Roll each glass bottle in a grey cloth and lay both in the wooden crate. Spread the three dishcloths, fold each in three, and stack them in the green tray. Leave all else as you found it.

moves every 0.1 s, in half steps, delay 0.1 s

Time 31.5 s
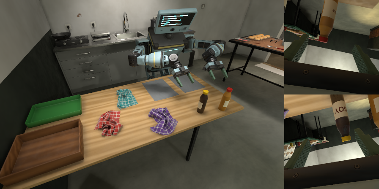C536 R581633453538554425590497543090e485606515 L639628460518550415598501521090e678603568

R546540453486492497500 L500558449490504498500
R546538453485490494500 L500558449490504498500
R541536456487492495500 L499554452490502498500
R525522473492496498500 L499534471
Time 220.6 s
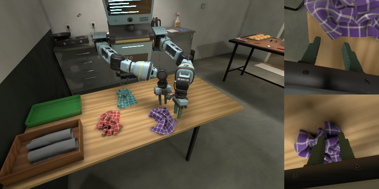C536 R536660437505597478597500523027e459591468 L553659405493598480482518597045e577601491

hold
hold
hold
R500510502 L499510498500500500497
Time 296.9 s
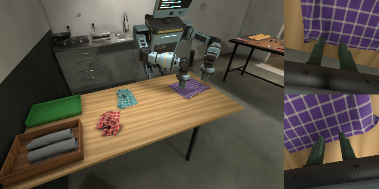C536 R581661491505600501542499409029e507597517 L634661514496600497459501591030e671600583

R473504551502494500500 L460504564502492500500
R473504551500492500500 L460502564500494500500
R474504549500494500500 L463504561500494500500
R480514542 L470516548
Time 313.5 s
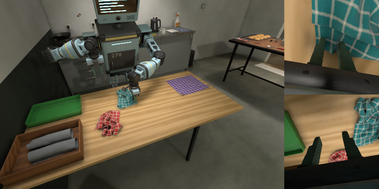C536 R420617476498600505594500535042e346580481 L482672461495600498465500594026e535608521

hold
L500508502502500500495
hold
L500508500500500500495
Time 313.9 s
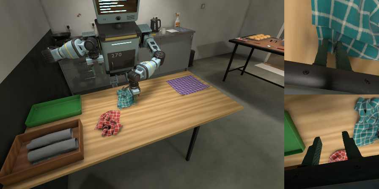C536 R420617476498600505594500535042e346580481 L482672461495600498465500594015e534608521

hold
L500508502500500500497
hold
L500508500502500500497
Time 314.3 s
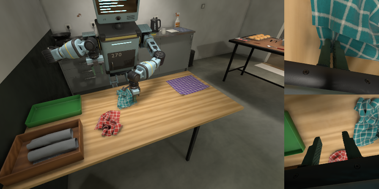C536 R420617476498600505594500535042e346580481 L482672461496600498465501594007e534608521

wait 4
L500506500
hold
hold
L502508500
hold
hold
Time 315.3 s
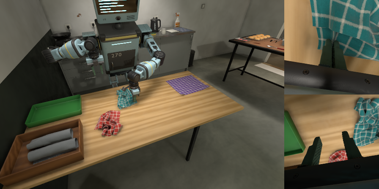C536 R420617476498600505594500535042e346580481 L482672461495600498465500594003e534608521

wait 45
R500498498 L505490497500500500500
R500496498 L509472496
R504494501 L512462493
R508494502 L516466492
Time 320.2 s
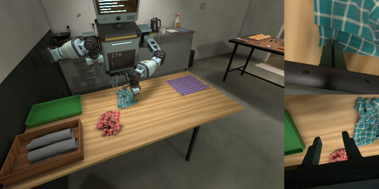C536 R420616476498600505594500535042e346580480 L483668461495600498465500594002e535606521

R514494503 L524474487
R520496503 L532482485500498500500
R526496504 L537488482500496500500
R528494505 L540492479500496500500
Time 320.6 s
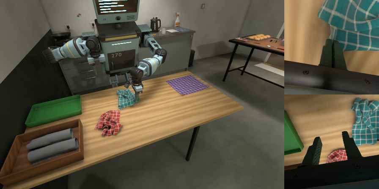C536 R423615477498600505594500535042e349579479 L489663458495600498464500593002e538603521

R530494505 L542494477500496500500
R530494503e523480489 L542496479
R530496503e525470491 L542496479500496500500
R530496503e529478490 L542496481
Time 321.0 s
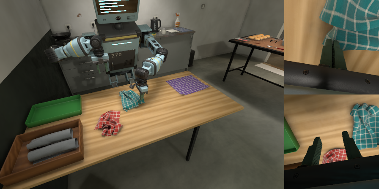C536 R430614478498600505594500535042e355577476 L498661453495600498462500592002e539601521

R532496504 L543496484498494500500
R534496504 L544500486498490500500
R534496502 L548500487500488500500
R537498501 L548500489500488500500
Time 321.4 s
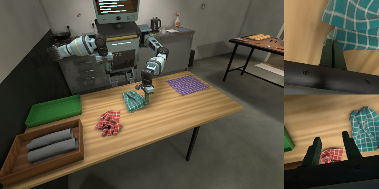C536 R437613478498600505594500535042e361574474 L508661450496600497457500590002e541600522

R537498501 L545500490500488500500
R537498501 L545500490500488500500
R537498501 L547500493500488500500
R537498501 L548500497500486500500
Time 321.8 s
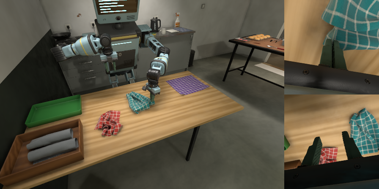C536 R445612479498600505594500535042e369574471 L518661448496600497449500586002e543600522

R539498501 L547500503500484500500
R539500499 L545500509500480500500
R541500500 L545500517500476500500
R541500500e538490497 L544500521500476500500
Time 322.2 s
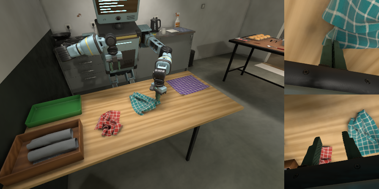C536 R453612479498600505594500535042e378573470 L528661449496600497438500578002e548599525

R541500500 L546500521500476500500
R537500499 L543500518500478500500
R525500500 L526500512
L507500504500496500500
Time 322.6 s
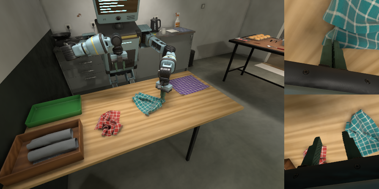C536 R462612479498600505594500535042e386572469 L537661453497600496426500567002e556600530

hold
hold
hold
R503502503 L509500521500490500500
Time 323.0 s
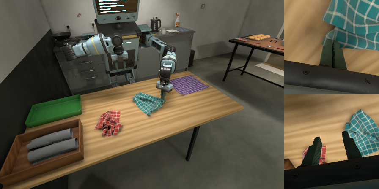C536 R462612479498600505594500535042e387572469 L537661453497600496425500566002e557600531

R504504507 L517500541500478500500
R504504511 L521502550500472500500
R504504511 L519500550502474500500
R504504509 L517500549502474500500
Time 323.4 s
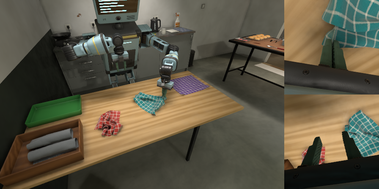C536 R463613480498600505594500535042e388572469 L541661461497600495416500554002e564601537

R506504510 L515500549500474500500
R505504512 L511502550500476500500
R505502514 L506500551502476500500
R503502513 L502500552502476500500
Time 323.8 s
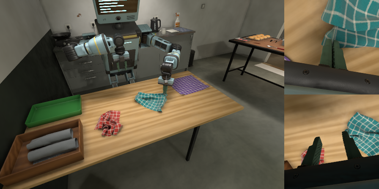C536 R464613482498600505594500535042e389572469 L543661472498600495407500538002e572601546

R503502513 L500500551500476500500
R505504514 L500502553500478500500
R505504515 L500500553502478500500
R505504515 L498500551502476500500
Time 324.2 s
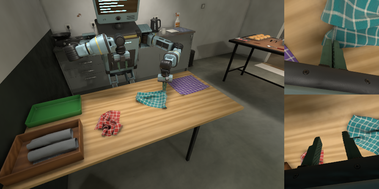C536 R465614485498600505594500535042e390572469 L544661483499600494402500521002e578602555

R503504513 L496500550500476500500
R503504513 L494500552500478500500
R503504513 L492500552502480500500
R501506513 L488500551502480500500
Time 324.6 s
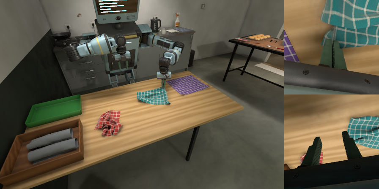C536 R465615488498600505594500535042e392573469 L543661494500600494400500504002e582602563

R501506513 L488502551500480500500
R501506513 L488500551500482500500
R501506513 L488500551502482500500
R501506513 L488500551502480500500
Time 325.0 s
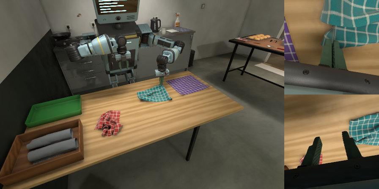C536 R466616491498600505594500535042e393573469 L540661505501600494401500489002e585602570

R501506513 L488500549500480500500
L493500529
L498502510
hold
